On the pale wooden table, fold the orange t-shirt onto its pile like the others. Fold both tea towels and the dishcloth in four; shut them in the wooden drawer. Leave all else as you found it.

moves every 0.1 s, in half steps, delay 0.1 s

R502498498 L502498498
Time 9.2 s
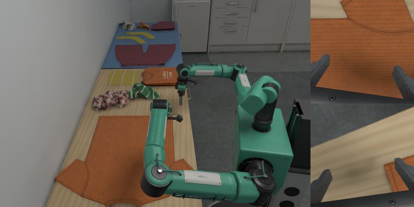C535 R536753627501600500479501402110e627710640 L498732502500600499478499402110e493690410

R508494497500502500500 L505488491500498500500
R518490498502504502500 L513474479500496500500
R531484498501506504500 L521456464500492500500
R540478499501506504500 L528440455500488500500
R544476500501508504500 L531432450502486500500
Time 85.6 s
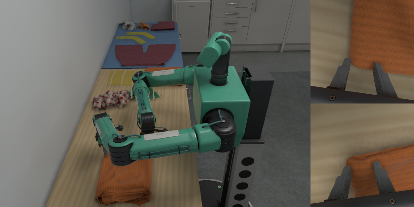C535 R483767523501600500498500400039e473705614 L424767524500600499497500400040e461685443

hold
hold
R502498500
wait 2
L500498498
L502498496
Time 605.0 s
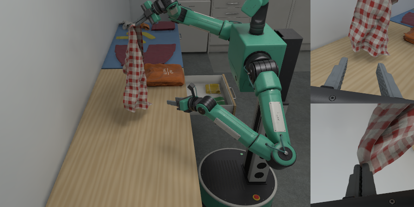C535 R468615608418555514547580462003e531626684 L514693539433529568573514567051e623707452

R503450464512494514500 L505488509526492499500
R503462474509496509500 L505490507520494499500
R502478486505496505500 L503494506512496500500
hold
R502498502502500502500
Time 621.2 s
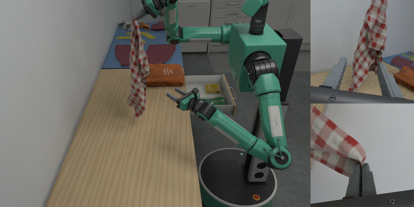C535 R468608605415553505453430447002e525651660 L513682544430493571571500570054e627723465

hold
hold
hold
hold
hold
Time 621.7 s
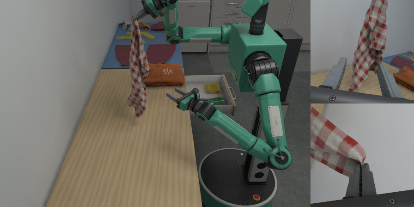C535 R468608605415553505453430447002e525651660 L513682544430493571571500570054e627723465

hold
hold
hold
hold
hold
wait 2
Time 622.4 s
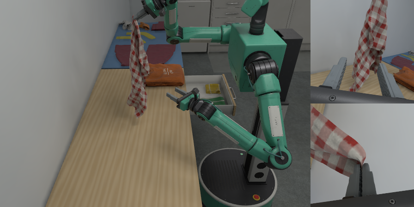C535 R468608605415553505453430447002e525651660 L513682544430493571571500570054e627723465

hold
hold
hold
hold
L494498515
L484498532498502500500
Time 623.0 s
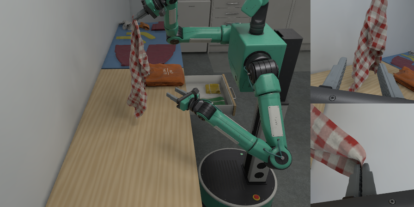C535 R468608605415553505453430447002e525651660 L513682544430493571571500570054e627723465

L474498545
L467498554498502498497
L464496558
L466496560498502500495
L466498558498504500500
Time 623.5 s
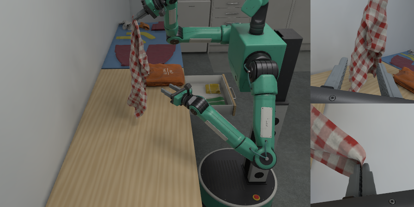C535 R468608605415553505453430447002e525651660 L506682555431494572572500569051e613729472

L466498558
L466496558498502498500
L466496560498502498497
L464498560
L467498556500502500500
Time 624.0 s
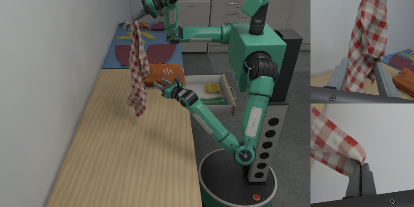C535 R468608605415553505453430447002e525650660 L496682571433496574574500567046e596736487

L476498545498504500500
L484498530
L494496515
hold
L504498502
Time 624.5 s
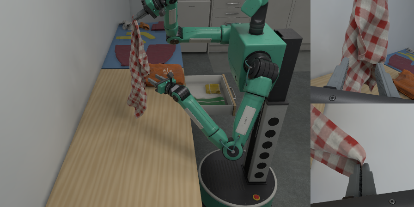C535 R468608605415553505453430447002e525650660 L489682581434497575575501566046e587738496

hold
hold
L495498509
L488498517500500500497
L481498524
L476498529
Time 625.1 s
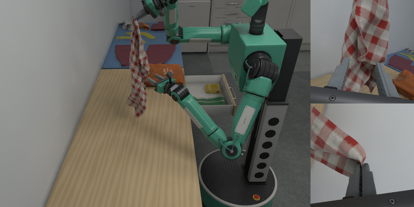C535 R468608605415553505453430447002e525650660 L488682583434496575575500566043e585738498

L476498533
L476498533500498498500
L476498531
L476498529
L481500526
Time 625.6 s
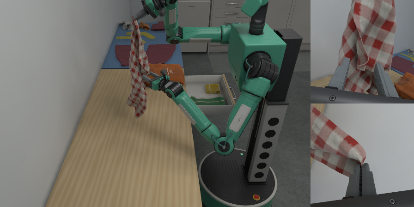C535 R468608605415553505453430447002e525650660 L480682590433497575575500567043e579738506

L488498519
hold
L502498502
hold
hold
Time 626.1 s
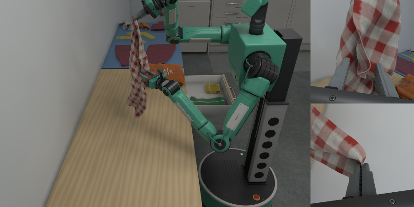C535 R468608605415553505453430447002e525650660 L477682594433497575575500567043e576738510

L502498500500500500493
L502500500500500500483
hold
L504500502500500502489
hold
L502500500500502500493
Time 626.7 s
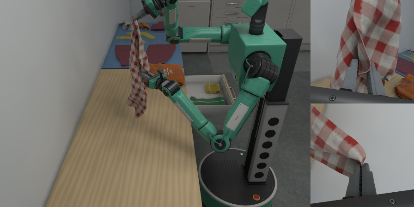C535 R468608605415553505453430447002e525650660 L477683594433497575575500567015e576738510

L502500500
L502500500502500500497
L504498502
hold
hold
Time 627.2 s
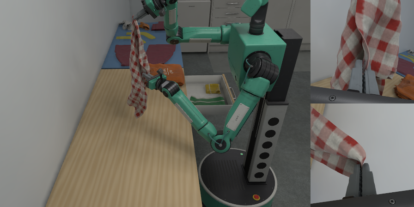C535 R468608605415553505453430447002e525650660 L477683594434496575575499566002e576738510

hold
hold
hold
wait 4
R509500507498498500500 L506496487494498501500
R514504514496498499500e500510516 L508492471488494502500
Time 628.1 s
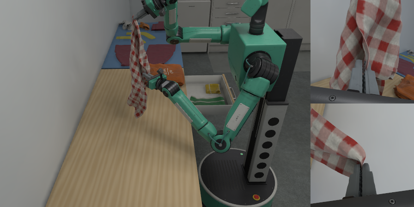C535 R468608605415553505453429447002e525650660 L477683594434496575575500566002e576738510

R522510519494496497500e499516522 L514486455481492504500
R529514522493496495500e500520528 L519480446477490503500
R533516524491496495500e501512540 L522476442475488503500
R535518523490494497500e503506553 L523472445475488503500
R535520523490494497500e505506555 L527470451475490503500
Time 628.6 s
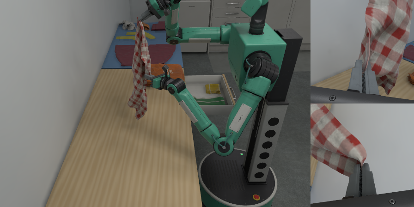C535 R474612610417555498453428450002e525654667 L481679580427508568569515571002e577735501

R536520521493496495500e505506551 L526468455475490505500
R532520516495498495500e505506537 L523476465473494507500
R525514513495498495500e504508529 L520478472471498504500
R523512511494498497500e505508527 L519478476469500504500
R525516511494498497500e506506531 L521480477469502506500
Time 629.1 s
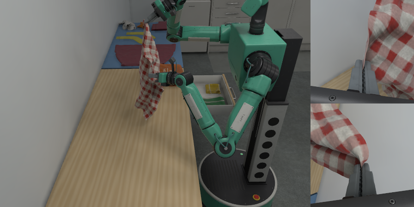C535 R482618614419558492452426453002e527655679 L487672570423521560564535569002e574727489

R529514512494498497500e506504529 L521474477469502506500
R531516512495498495500e506510529 L523472477469500506500
R529518512495498495500e507512527 L525474479469500506500
R529518512494500497500e510502536 L523472477467502506500
R529520512494500497500e511500540 L523472477467502504500
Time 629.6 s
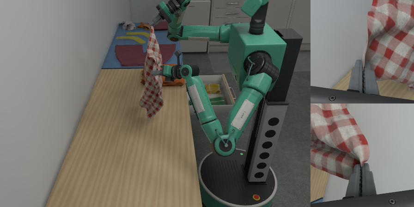C535 R489623617421560487450425455002e528656686 L492666563422533553561557554002e569714478

R531516510495498495500e511496540 L523472477469500504500
R529516510495498495500e513492542 L525472479469500506500
R529516510494498497500e515490542 L525472481469502506500
R529516510494498497500e515492540 L523472481469502506500
R529518508495498495500e515490540 L524472483469500504500
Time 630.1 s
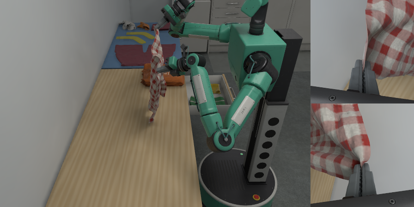C535 R496628619423562484449425458002e532654697 L498659556421543543558573535002e564700470

R535520509493498495500 L529470482471502502500
R541524509491498495500 L533466480476506499500
R545528508489496494500 L539462477481508493500
R549530508487496492500 L544458475481510491500
R553530509487496492500 L547456478481510490500
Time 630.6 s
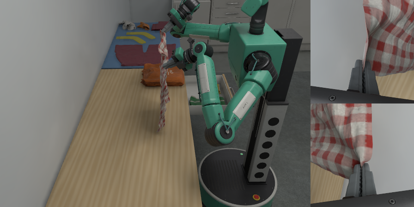C535 R506635621426563476446424463002e535657704 L506650550423553536560578514002e560686465

R556530507487496492500e546454585 L547458480479510489500
R546526506489498493500e546444585 L538468487483508492500e493446489
R535516509491498493500 L531474496489506494500e504448482
R518508500 L516488498495504495500e506468489
L502496496498502498500e502490496
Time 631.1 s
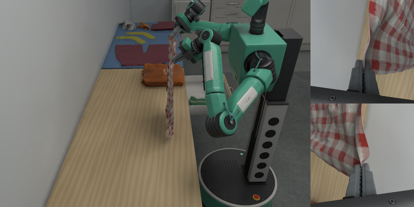C535 R517642623431565468443424469002e542655717 L516642546429563532566575499002e559671461

hold
hold
hold
hold
hold
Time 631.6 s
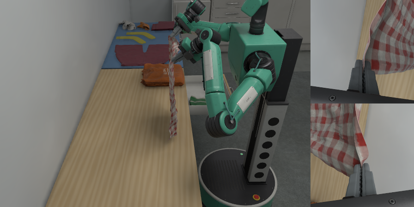C535 R517642622431565468442424469002e542655717 L515642546430564533567574498002e559669460

hold
hold
hold
hold
hold
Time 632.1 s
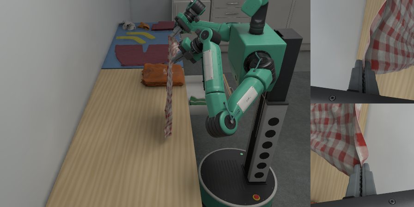C535 R517642622431565468442424469002e542655717 L515642546430564533567574498002e559669460

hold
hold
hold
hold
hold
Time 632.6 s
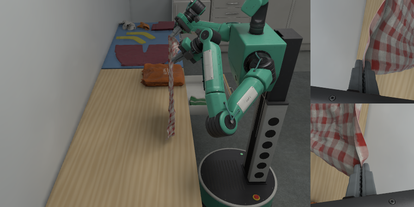C535 R517642622431565468442424469002e542655717 L515642546430564533567574498002e559669460

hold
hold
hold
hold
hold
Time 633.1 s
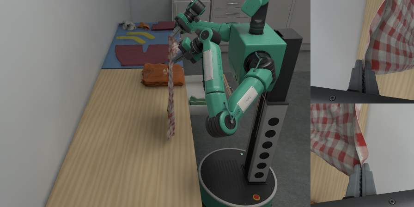C535 R517642622431565468442424469002e542655717 L515642546430564533567574498002e559669460

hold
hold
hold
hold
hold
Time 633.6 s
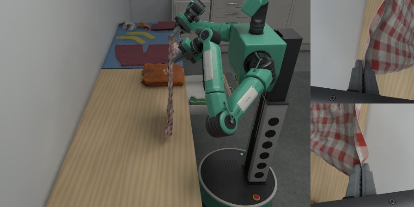C535 R517642622431565468442424469002e542655717 L515642546430564533567574498002e559669460

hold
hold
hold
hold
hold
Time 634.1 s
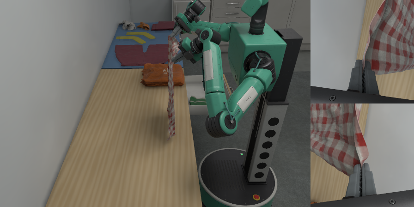C535 R517642622431565468442424469002e542655717 L515642546430564533567574498002e559669460

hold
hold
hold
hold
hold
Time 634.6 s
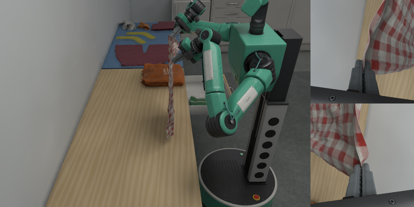C535 R517642622431565468442424469002e542655717 L515642546430564533567574498002e559669460

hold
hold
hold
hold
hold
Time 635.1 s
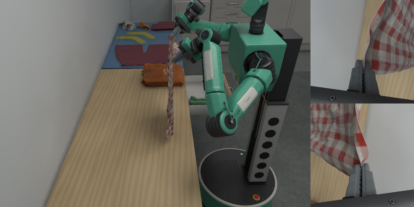C535 R517642622431565468442424469002e542655717 L515642546430564533567574498002e559669460

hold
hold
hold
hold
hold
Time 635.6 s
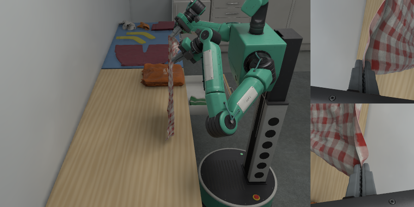C535 R517642622431565468442424469002e542655717 L515642546430564533567574498002e559669460

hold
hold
R498512502498500500500 L498512500500500498500
R492528503498500498500 L492528499501500496500
R479540505499500496500 L478540499499500494500
R465544508 L464542499499500494500
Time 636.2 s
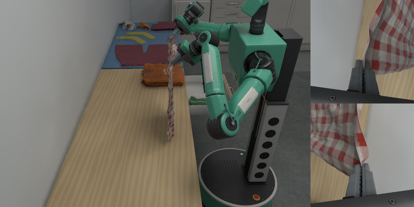C535 R515646623432566467442425469002e543657718 L514646546431565533568573498002e560671460

R456544510499500496500 L456542500499500492500
R454538512499500494500 L454540500499500492500
R450532510499500492500 L452532500501500490500
R447528505499500490500 L448528499500500488500
R445524503500502488500 L443522501499500490500
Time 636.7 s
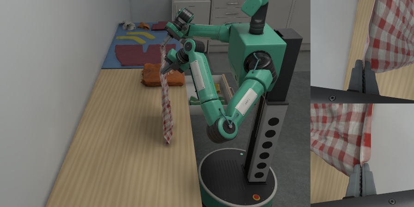C535 R502657625437570467437428470002e546667721 L501657546438571533575567498002e561677461

R443520503499502490500e495506491 L441520500499500490500
R443518503499500492500 L443518501499500492500
R445516501499500492500 L445516503499498492500
R445518501499500490500 L445518503499498492500
R445518501499500490500 L445520503499500492500
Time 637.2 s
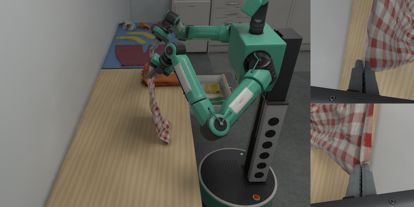C535 R486663625444576467430435470002e545669718 L484663546444577532581559498002e555678467

R443522501499500492500 L443522501499500490500
R445526501501500492500 L445524501499500490500
R449528502499500490500 L449526502501500490500
R451530502500500488500 L451532502501500490500
R453534502500500488500 L451532502499500490500
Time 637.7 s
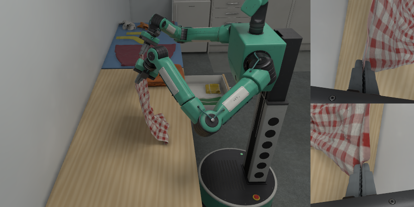C535 R471670625451581466424442470002e541671713 L469670546452582533586551498002e549679474

R453536502499500490500 L451534502499500490500e473508537
R453538502499500490500e487502476 L453538502499500490500
R455540502499500490500 L455540502499500490500
R458540501499500490500 L458540501500498488500
R460544501500500488500 L460542501500498488500
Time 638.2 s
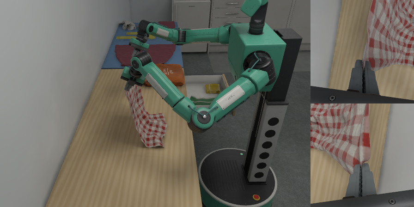C535 R458681626461585466418450470002e538673707 L455681547461586532591542497002e543680482

R462544501500500488500 L464546501499500490500
R466548502499502490500 L466548502499500490500
R468550500501502490500 L466550502499500490500
R469550502501500492500 L467550502499500492500
R472552500499500492500 L470552500499500494500
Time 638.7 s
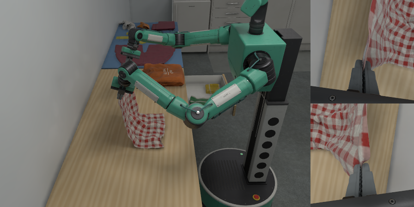C535 R447694626470589466413459471002e535675698 L445694547471590532595532498002e538681490

R474556501499500492500 L474554501499500492500
R476558501499500492500 L475554503499500492500
R480554501501500492500 L480552501499500492500
R486544500501500494500 L488544500
R494530501e492500481 L494530501501500496500
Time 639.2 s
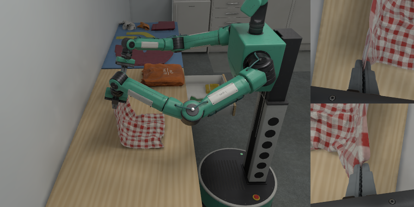C535 R440710626477591466411466470002e533679690 L438710547478592531597524497002e535682497

R500512502 L498514500
R502500502500500500500
hold
hold
hold
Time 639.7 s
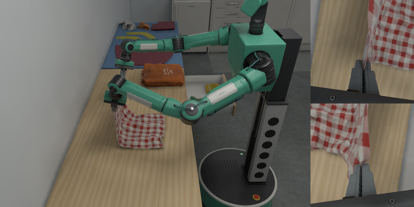C535 R439713626477591466410467470002e532679689 L437713547479592532597523497002e534683499

hold
hold
R504498499
hold
R502498500
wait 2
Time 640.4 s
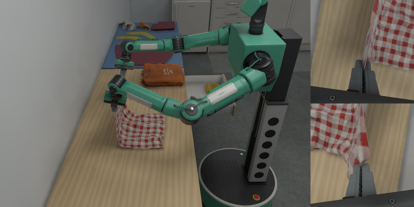C535 R439713626477591466410467470002e532679689 L437713547479592532597523497002e534683499

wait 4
R516502502 L514502502500500502500
R528506502 L528506502499500504500
R540512501502498502500 L540514499499500504500e523532477
R548518500503498504500 L547518498501500506500e530538472
R550522502501498504500 L548522500501500506500
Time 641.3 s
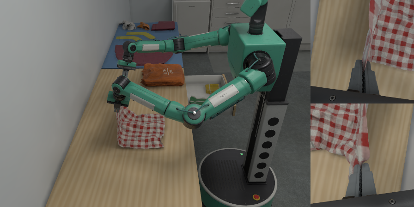C535 R444715626477591466411466470002e535682693 L441714547477592531597525497002e538687495

R550524502502498502500 L548524502499500506500
R548526500502498502500 L548526502499500506500
R546526500502498502500 L548526502501500506500
R546526500502496502500 L546526500501500506500
R547526498502496502500 L544528500499500508500
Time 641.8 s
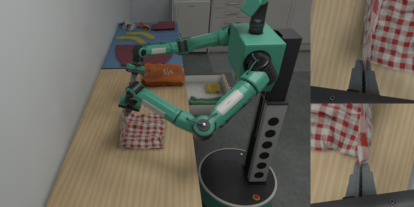C535 R456722626474591468413464467002e541689702 L454722547471590532595532497002e548695485

R545530498502498502500 L544530502499500510500
R544530500502498502500e520518521 L544530502499500510500
R544530500502496502500e520516521 L542530499499500508500
R543532497502496502500e520518517 L542530501501500508500
R541534497502496502500 L540532501501500510500
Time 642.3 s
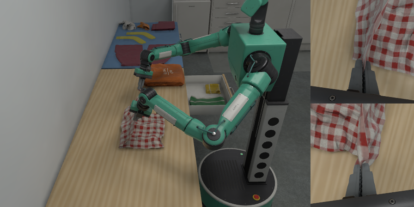C535 R468730625473591468415462464002e547695708 L465730547464588531592539497002e559702476

R540534499502496502500 L540534501499500510500
R540534499502496502500 L540534503499498508500
R538536499502498502500 L538536501499498508500
R537536497504498502500 L536538501499500510500
R537536497504496502500 L534538500499500510500
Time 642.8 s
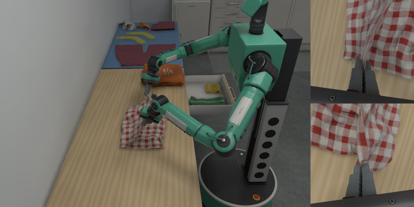C535 R479740624472591469417461461002e553700713 L476740547456585530588547498002e569707470

R536540499504496502500 L534540502499498508500
R534540498504498502500 L534540502499498508500
R533540498504498502500e515514506 L534542502497500508500
R533542498504496502500e513514506 L532542502497500510500
R531544498504496502500e514516502 L530542502499498510500
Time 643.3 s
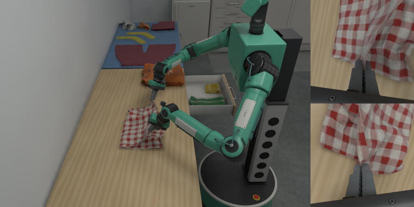C535 R488750623470591471419460458002e558705715 L485751548449581529584554498002e579711467

R531544496503496504500 L528542502499498510500
R529542498505498505500 L528542502497498508500
R529546498508498503500 L528544502497498506500
R527546497508496503500 L526544503498498504500
R527546497507496505500 L524542503498498504500
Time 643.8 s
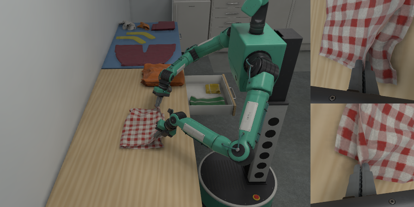C535 R495763622468591474421460454002e563710715 L492763548443578526580560498002e588716467

R518534498505498505500 L518534500498498504500
R514526500504498502500 L512524500498498504500
R506512501 L506510501
hold
hold
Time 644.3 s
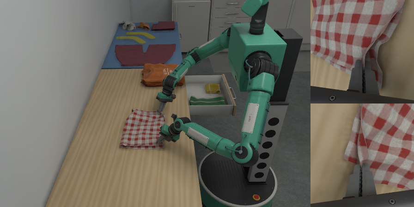C535 R500771622466591477424459450002e566714714 L496771548440577524579562498002e592720468

hold
hold
hold
L500498498
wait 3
R502498500502500498510 L502498502500500500510
R502496500504500497517
